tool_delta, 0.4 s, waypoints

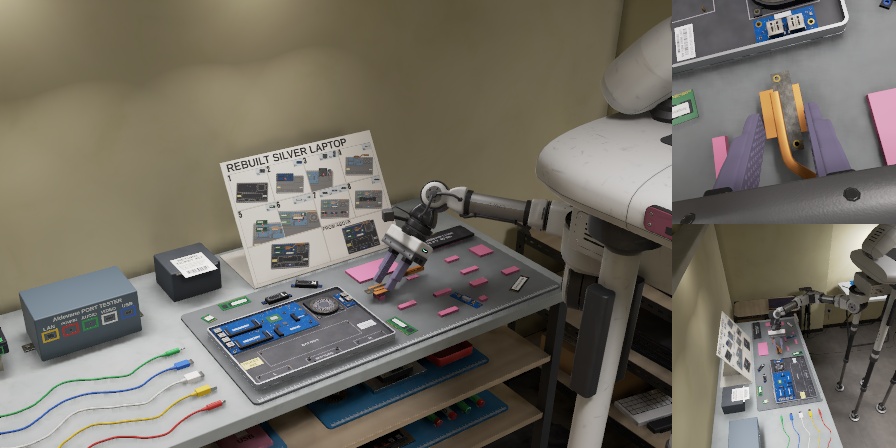R 107 919 1573, -52 79 -33, -53 0 84, 33. Base. Camera 962, 0 44 90, 100 0 0

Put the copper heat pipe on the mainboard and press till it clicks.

R565507506500500500467
